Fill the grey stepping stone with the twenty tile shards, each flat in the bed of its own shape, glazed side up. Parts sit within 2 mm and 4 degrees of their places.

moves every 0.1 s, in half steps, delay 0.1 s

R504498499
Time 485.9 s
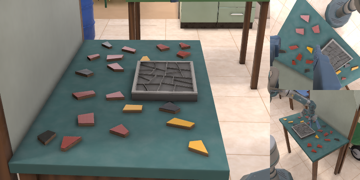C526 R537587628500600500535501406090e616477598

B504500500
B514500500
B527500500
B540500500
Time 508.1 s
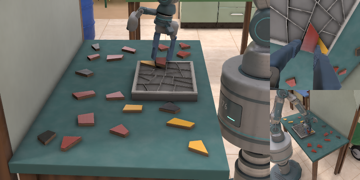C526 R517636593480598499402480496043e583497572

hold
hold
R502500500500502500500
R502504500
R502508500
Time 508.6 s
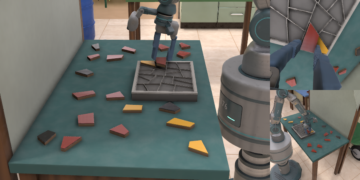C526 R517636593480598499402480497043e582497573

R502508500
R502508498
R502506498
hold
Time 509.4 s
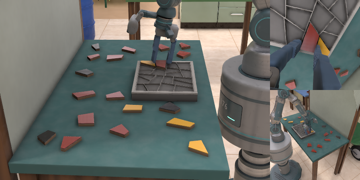C526 R517639593480598499402480497043e580498573

hold
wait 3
R502498500500500500510
R502498500500500500506
hold
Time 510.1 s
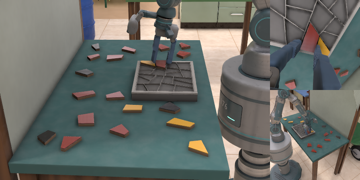C526 R516639593480598499402480497052e580498573

hold
hold
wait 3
R503490497
R501480496
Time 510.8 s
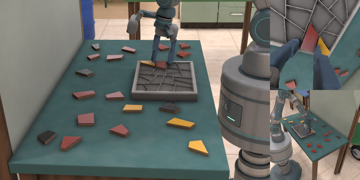C526 R517639593480598499402480497049e580498573

R492470490500492502500
R479468480500482502496
R459476462500468500500
R439486445500456500500
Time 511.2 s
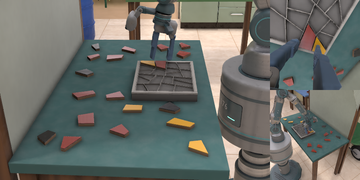C526 R514633590479598498403479488049e582497571

R417494428498440500500
R404496414497428503500
R396498405497420503500
R394498404497418503500
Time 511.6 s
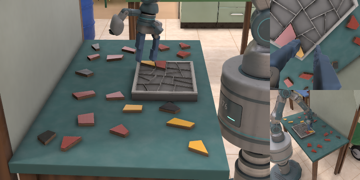C526 R496632575483598489418480447045e569502568

R391498402497418503500
R391498402497418503500
R394498404497418503500
R396502405496420501500
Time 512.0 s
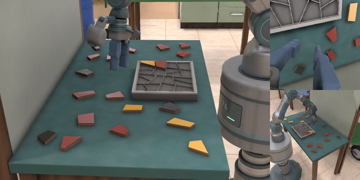C526 R473632555492598481461479410045e551513562

R404512414496426501500
R414524424496434501500
R434530440497450503500
R454532457497464503500
